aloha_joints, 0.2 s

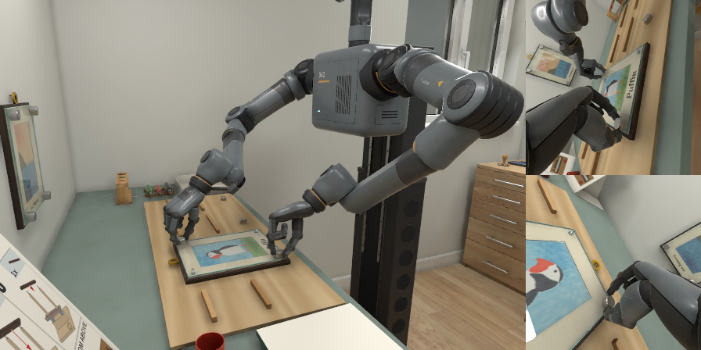R joints 51 32 -81 88 14 -54 63, 602 2 44, 13 -14 -98, 90 43 6, 11, tips 16 27 123, 25 65 125, 6 44 69, -13 40 61. L joints 33 77 -98 128 -32 -50 77, 390 180 44, 33 24 -91, -76 65 -10, 5, tips 16 -32 123, 25 -63 124, 6 -45 64, -14 -43 56. Torso joints 729. Base. Camera 735 886 425, -38 -89 -23, -92 39 0
[0.581, 1.341, -1.705, 2.230, -0.565, -0.869, 1.347, 0.05, 0.016, -0.032, 0.123, 0.025, -0.063, 0.124, 0.006, -0.045, 0.064, -0.014, -0.043, 0.056, 0.889, 0.559, -1.421, 1.533, 0.251, -0.937, 1.100, 0.12, 0.016, 0.027, 0.123, 0.025, 0.065, 0.125, 0.006, 0.044, 0.069, -0.013, 0.040, 0.061, 0.729, 0.000, 0.000, 0.000]

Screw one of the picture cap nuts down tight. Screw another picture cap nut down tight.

[0.578, 1.337, -1.707, 2.231, -0.561, -0.871, 1.349, 0.00, 0.018, -0.040, 0.120, 0.024, -0.052, 0.121, 0.006, -0.045, 0.064, -0.013, -0.042, 0.056, 0.918, 0.635, -1.506, 1.558, 0.167, -0.704, 0.879, 0.10, 0.017, 0.027, 0.123, 0.025, 0.063, 0.125, 0.006, 0.044, 0.075, -0.014, 0.040, 0.066, 0.729, 0.000, 0.000, 0.000]
